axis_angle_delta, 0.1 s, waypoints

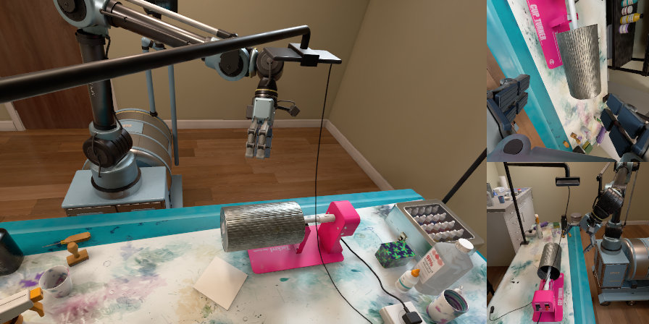R 633 491 259, 53 -14 -84, 73 -43 54, 120. Camera 1175 284 679, -76 23 -61, 21 97 11

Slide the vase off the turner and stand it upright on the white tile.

position: 1.7 0.2 -0.9; rotation: -0.34 -0.39 0.85 5.9
